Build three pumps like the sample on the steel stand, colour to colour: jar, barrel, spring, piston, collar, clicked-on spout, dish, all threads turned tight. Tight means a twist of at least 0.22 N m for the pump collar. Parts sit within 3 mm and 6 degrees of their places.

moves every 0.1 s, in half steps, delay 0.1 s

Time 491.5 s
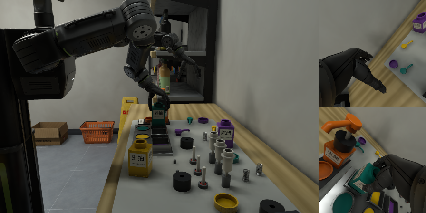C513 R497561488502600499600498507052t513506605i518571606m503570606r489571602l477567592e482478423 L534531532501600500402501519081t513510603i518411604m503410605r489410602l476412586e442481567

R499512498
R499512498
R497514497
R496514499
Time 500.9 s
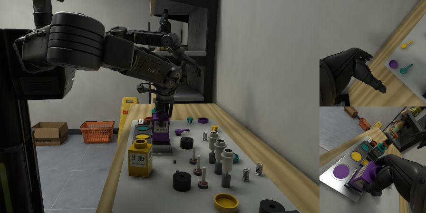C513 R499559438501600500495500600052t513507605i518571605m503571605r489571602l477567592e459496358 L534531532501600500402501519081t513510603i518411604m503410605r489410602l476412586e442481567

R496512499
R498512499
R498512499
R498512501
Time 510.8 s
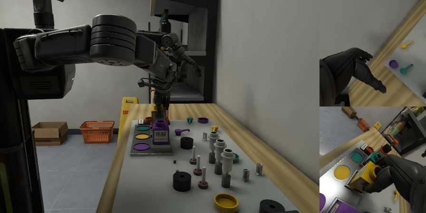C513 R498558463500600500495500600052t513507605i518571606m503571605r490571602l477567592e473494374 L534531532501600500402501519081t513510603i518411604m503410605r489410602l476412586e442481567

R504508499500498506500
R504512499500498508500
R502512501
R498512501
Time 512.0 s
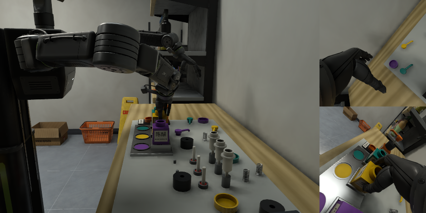C513 R498565463496600500494500600052t513507605i518571606m503571605r490571602l477567592e474498376 L534531532501600500402501519081t513510603i518411604m503410605r489410602l476412586e442481567

R496512499
R498510499
R498508499
hold
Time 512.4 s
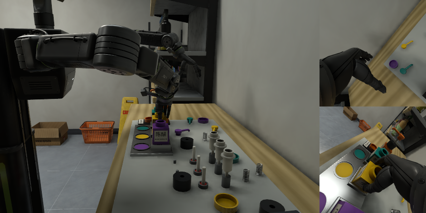C513 R498567463496600500494500600052t513507605i518571606m503571605r490571602l477567592e474500376 L534531532501600500402501519081t513510603i518411604m503410605r489410602l476412586e442480567

R498500499
hold
Rt501514499i499492499m501496499r499498500
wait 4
R498500499
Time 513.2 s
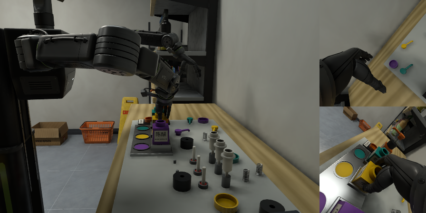C513 R498567463496600500494500600052t513507605i518571605m504571605r489571602l477567592e474500376 L534530532501600500402501519081t513510603i518411604m503410605r489410602l476412586e442481567

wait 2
Rt500510500i500495500m500497500
Rt500503500i500498500m500499500r500499500
Rt500499500i500501500m500501500r500501500l500501500
R499498498t500499500i500501500m500502500r500502500l500502500
R499486498t500498500i500502500m500502500r500503500l500503500e500490500 Le503502497
R498470499t500498500i500502500m500503500r500503500l500503500e497484495
R496454499t500494500i500507500m500506500r500507500l500505500e498478499
R496446501t500493500i500508500m500508500r500508500l500509498e495476495
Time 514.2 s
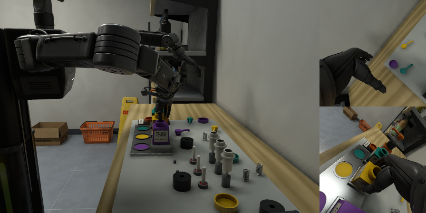C513 R498564463496600500494500600058t513504605i518574605m503574605r489574602l477571592e474498375 L535530532501600500402501519081t513510603i518411604m503410605r489410602l476412586e442480567

R496452501r501507500l501508498e495480495
R498462501l500507498e498484499
R498478499l500505498
R498488499
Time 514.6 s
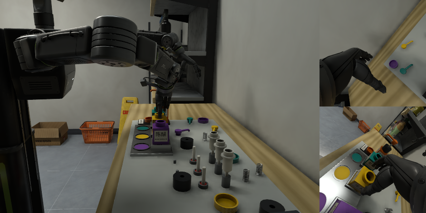C513 R498557463496600500494500600071t513497605i518581605m503581605r489582602l477580590e473494375 L534531532501600500402501519081t513510603i518411604m503410605r489410602l476412586e442481567

hold
hold
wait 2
Rt500499500i500502500m500501500r500499500
Rt500497500i501504500m501503500r500485498l501493502
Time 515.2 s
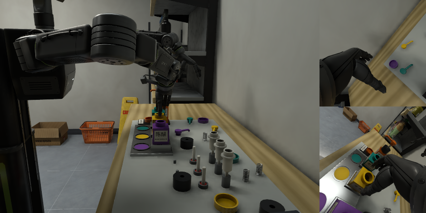C513 R498556463496600500494500600072t513497605i518582605m503582605r490582602l477582589e473494375 L534530532501600500402501519081t513510603i518411604m503410605r489410602l476412586e442480567

Rt500494499i502506499m501505500r501461485l503472502
Rt500494499i502506499m502507500r502454464l506453485
Rr502468459l505458463
Rl503479460
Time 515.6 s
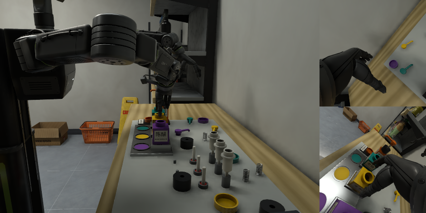C513 R498556463496600500494500600081t513490604i520589604m505588605r491535571l482535577e473494375 L534531532501600500402501519081t513510603i518411604m503410605r489410602l476412586e442481567

Rt500499500
Rl500502491
R501498498t500502501i500497501m500497500r500500496l500501497
R509492488500504500500t500508501i500492501m500492500
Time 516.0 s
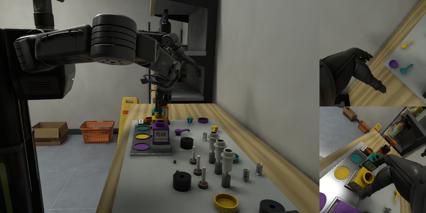C513 R498556463496600500494500600081t513490603i520589604m505589605r492533558l482533551e473494375 L534531532501600500402501519081t513510603i518411604m503410605r489410602l476412586e442481567

R522484473501510498500t500512501i500489501m500488500l500500499
R538474452501514498500t500512500i500488500m500488500
R550468435501518498500t500512500i500489500m500488500
R560468421501518498500t500512500i500489500m500488500
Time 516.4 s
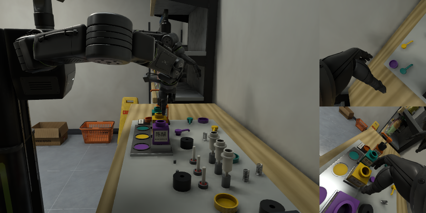C513 R504552456497600501501499600058t513504604i520575605m505575605r492533556l482533550e470494370 L534531532501600500402501519081t513510603i518411604m503410605r489410602l476412586e442481567

R568472415499518498500t500505500i500499500m500498500e478498473
R574478410499518498500t500509500i500497500m500497500r500501499l500500499e481496478
R576486408499520498500t500503500i500496500m500497500r500501500l500499500
R577494406499520498500i500497500m500497500l500499500
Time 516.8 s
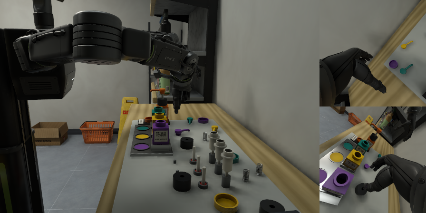C513 R516549443498600501511499599045t513512605i520570605m505570605r492534555l482533550e467494366 L534530532501600500402501519081t513510603i518411604m503410605r489410602l476412586e442480567

R575500406499520498500t500507499i500495499m500494499r500500499l500500499
R575506406499520498500t499500500i500499500m500499500r500499500l500501500
R574510410499520498500t500505500i500497500m500497500
R567512418499520498500t500496500i500500501m500501500r500500501l500500501
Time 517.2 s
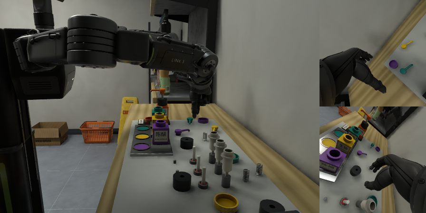C513 R531549425499600501524499597037t513516604i520566605m505565605r492533555l482533550e465496364 L534530531501600500402501519081t513510603i518411604m503410605r489410602l476412586e442480567

R558514430497518497500t500497500e510508511
R541512447497516497500i500501500m500501500e511502511
R529510462497514497500
R515504481
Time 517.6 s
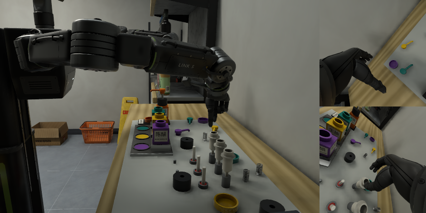C513 R540552414500600500534500594040t512513604i520566606m505566605r492534556l482533550e466497365 L534531531501600500402500519081t513510603i518411604m503410605r489410602l476412586e442481567

hold
R500498500
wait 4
R497496503
hold
hold
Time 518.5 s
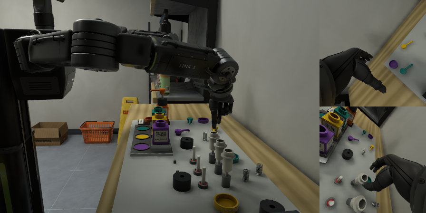C513 R541552413500600500535500594040t512513604i520566605m505566605r492534556l482533550e466497365 L534530531501600500402501519081t513510603i518411604m503410605r489410602l476412586e442481567

hold
R495510503
R493524502
R493538502
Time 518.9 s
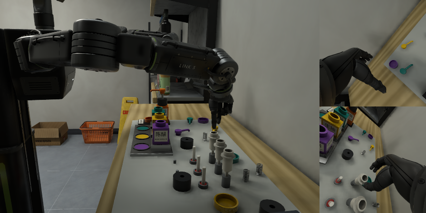C513 R541554414500600500535500594040t512513604i520566605m505566605r492534556l482533550e466498365 L534530532501600500402501519081t513510603i518411604m503410605r489410602l476412586e442481567

R496542501502502501500
R496534501
R496522501
hold
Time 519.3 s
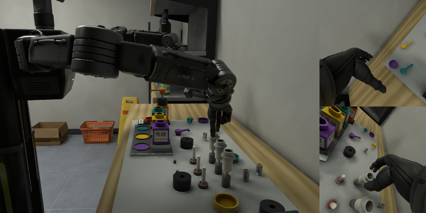C513 R540560414500600501536499593040t512513604i520566605m505566605r492534556l482533550e466501365 L535531531501600500402500519081t513510603i518411604m503410605r489410602l476412586e442481567

hold
R498500501
hold
hold
hold
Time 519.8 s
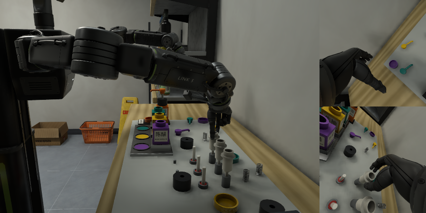C513 R540561414500600501536499593040t512513604i520566605m505566605r492534556l482533550e466501365 L534530532501600500402501519081t513510603i518411604m503410605r489410602l476412586e442481567

Rt500505500i500495500m500495500
hold
Rt500505500i500495500m500495500
Rt500504500i500494500m500495500
Rt500504500i500494500m500495500
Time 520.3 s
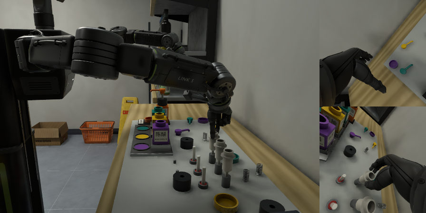C513 R540561414500600501536499593030t513518604i520561606m505560605r492534556l482533550e466501365 L534530531501600500402501519081t513510603i518411604m503410605r489410602l476412586e442481567

Rt500504500i500494500m500495500
Rt500504500i500494500m500495500
Rt500499500i500494500m499500500
Rt500499500i500494500m500500499
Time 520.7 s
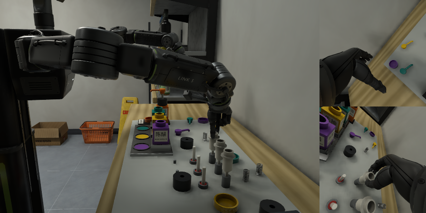C513 R540560414500600501536499593022t513520605i520554606m505556606r492534556l482533550e466501365 L534530532501600500402501519081t513510603i518411604m503410605r489410602l476412586e442481567

Rt500503499i500498499m500498499
Rt501510498i499497498m500496499r500500499l500500499
Rt501511498m500495499r500500497l501500498
Rt501507499m500498500
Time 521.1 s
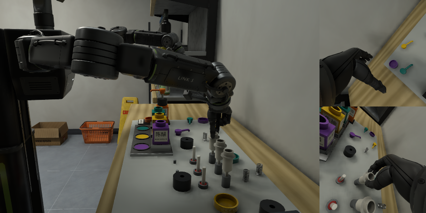C513 R540560414500600501536499593021t512520604i520553606m505555605r492534555l482533550e466501365 L534530532501600500402501519081t513510603i518411604m503410605r489410602l476412586e442481567

R498494501i499494499m500498500l501500498
R498476501t501507498m500498499r500500498l500500498
R496452501m500497499r500500498l500500498
R495424503i499494498r500500498l500500498e498468499
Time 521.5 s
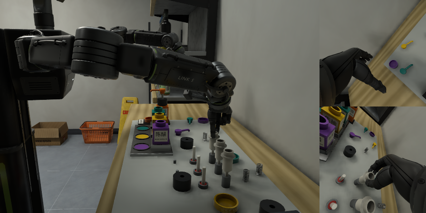C513 R541559414500600501536499593020t512522604i520554606m505554605r492534552l482533547e466500365 L535531531501600500402500519081t513510603i518411604m503410605r489410602l476412586e442481567

R489402510t501507499r500500498l500500498
R474392526t501508499r500500498l500501498
R459394545
R441410567t501509498m500497499r499501498
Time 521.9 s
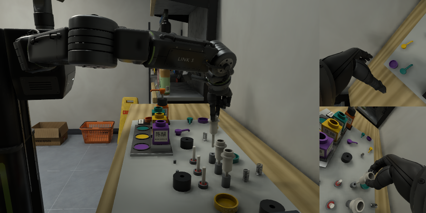C513 R539545415500600501536499593019t513522604i520553605m505554605r492534550l482533545e465495364 L534530531501600500402500519081t513510603i518411604m503410605r489410602l476412586e442480567

R428430584t501510498i499494499l500501499e489466495
R419452594i499494498m500496498e492472498
R414468599r500501499l500501499e497472503
R411482603l500501499
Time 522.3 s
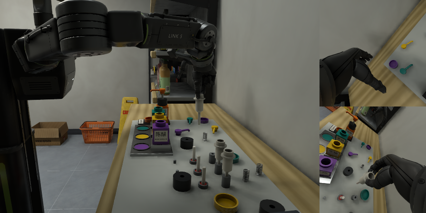C513 R526531430500600500536500593019t513522605i520553606m505554605r491535548l482534544e461488362 L534530532501600500402500519081t513510603i518411604m503410605r489410602l476412586e442480567

R408490604r500501499
R408498604
R411502603e519474528
R419506594502498501500e524472535
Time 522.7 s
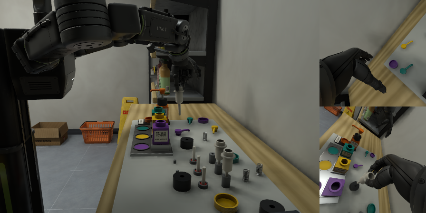C513 R511530447500600500536500593019t513522605i520553605m505553604r492535547l482535543e463484364 L534530532501600500402500519081t513510603i518411604m503410605r489410602l476412586e442480567

R429508580
R444508562
R460506543
R477502525
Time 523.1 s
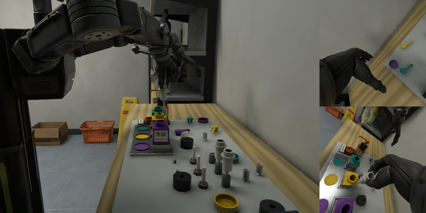C513 R500531460500600500536500593019t513522605i520553605m505553604r492536547l482535543e466480369 L534531532501600500402501519081t513510603i518411604m503410605r489410602l476412586e442480566

hold
hold
hold
hold
hold
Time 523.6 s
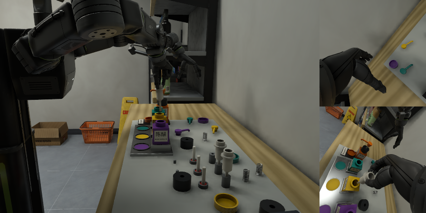C513 R498531463500600501536499593019t513522605i520553605m505553604r492536547l482535543e466480370 L534530532501600500402501519081t513510603i518411604m503410605r489410602l476412586e442480567

R498500499
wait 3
R498516501498500506500
R499534502499500510500
R499554502499500510500
R499564502
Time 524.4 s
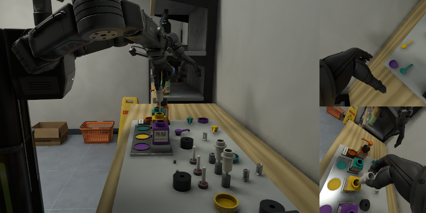C513 R498535463496600500536501593019t513522605i520553605m505553604r492536547l482535543e468482371 L534530532501600500402501519081t513510603i518411604m503410605r489410602l476412586e442481567

R498560501e513520507
R496546501e509512506
R496530499
R496522499
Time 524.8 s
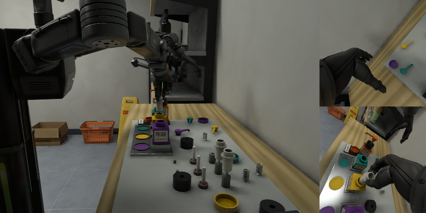C513 R498545463495600500536502593019t513522605i520553605m505553604r492536547l482535543e469485372 L535531532501600500402501519081t513510603i518411604m503410605r489410602l476412586e442480567

R498524499
R498530501
R498538501
R496540499
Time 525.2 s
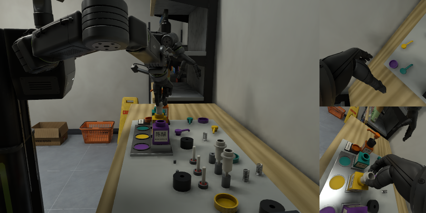C513 R498549463495600500536502593019t513522605i520553605m505553604r492536547l482535543e470487372 L534530532501600500402501519081t513510603i518411604m503410605r489410602l476412586e442481567

R496534499
R496526499
hold
hold
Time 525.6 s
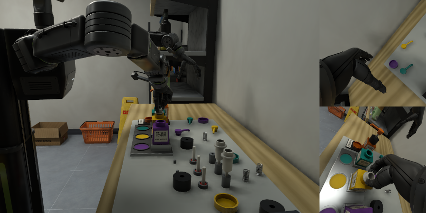C513 R498555463495600500536502593019t513522605i520553605m505553604r492536547l482535543e471489373 L534531532501600500402501519081t513510603i518411604m503410605r489410602l476412586e442480567

hold
Rt501508498i499496499m500497499
Rt500503500i500499500m500499500
Rt500499500i500501500m500501500
R498498499t500498500i500501500m500501500
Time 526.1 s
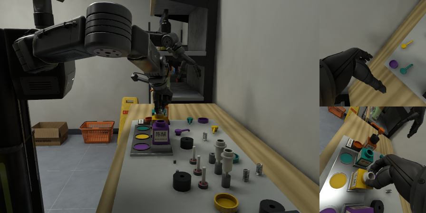C513 R498555463495600500536501593020t512521605i520553605m505554605r492536547l482535543e471489373 L534530532501600500402501519081t513510603i518411604m503410605r489410602l476412586e442481567

R498482499t500498500i500502500m500502500
R501464496t500498500i500503500m500503500
R512452478t500495500i500507500m500506500r500500501l500499501
R526452455500504500500t500493500i500510500m500509501r500498503l500500502e475488471
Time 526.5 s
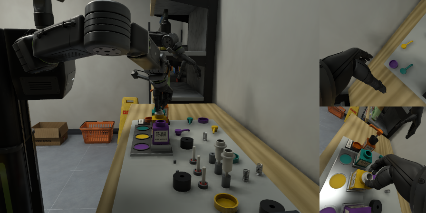C513 R499551462495600500536502593026t512518605i520557605m505558605r492535547l482535543e470488371 L534531532501600500402501519081t513510603i518411604m503410605r489410602l476412586e442481567

R544464429501506498500r500499505l500499503e467500460
R555480411501506498500i500505500r500499503l501498505e464508457
R559496402499506498500m500502500r500500502
R562506400499506498500r500500502l500500502
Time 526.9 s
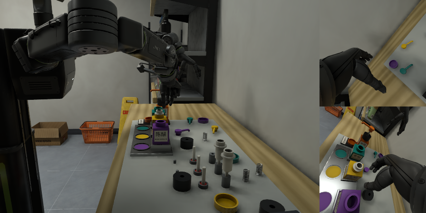C513 R508547448496600501539501592040t512513605i520565605m505565606r492534552l482533548e463489364 L534531532501600500402501519081t513510603i518411604m503410605r489410602l476412586e442481567

R562510400499508498500l500500501
R562514400499508498500r500500502l500500502
R562514400499508498500r500500502l500500501
R562514400499508498500l500500501
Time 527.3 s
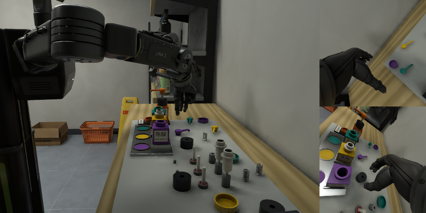C513 R519549431497600501543501590040t512512605i520565605m505565605r492534554l482533550e459494358 L534530532501600500402501519081t513510603i518411604m503410605r489410602l476412586e442481567

R562512400499508498500r500500502e495510495
R561510402499506498500r500500501
R561508402499506496500
R561506404499508496500
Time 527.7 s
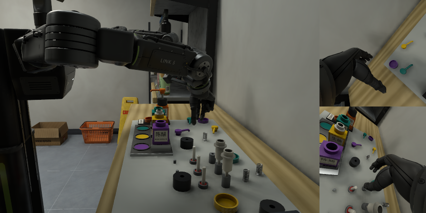C513 R530551414498600501546500589040t512512605i520565605m505565605r492534555l482533550e458496357 L534530531501600500402501519081t513510603i518411604m503410605r489410602l476412586e442481567

R557504412499508496500
R547502424499508498500
R536500443499506498500
R523498461497504497500
